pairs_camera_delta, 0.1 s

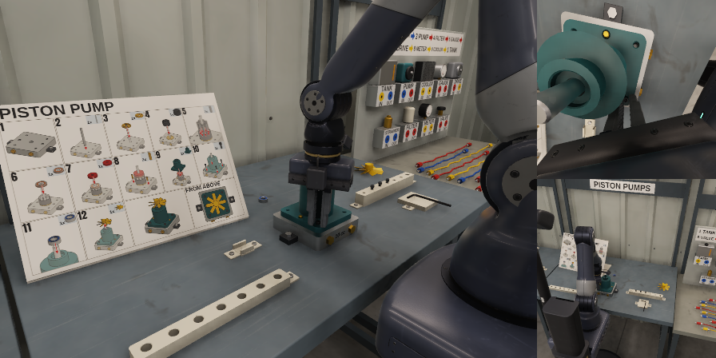R 95 77 658, -1 94 34, 93 13 -34, 13. Base. Camera 352, 1 -94 -34

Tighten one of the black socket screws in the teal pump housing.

position x=+2 y=+0 z=+0 rotation rx=+0.3 ry=-24.4 rz=-8.9 | base forward=+0 left=+0 turn_left=+0.0
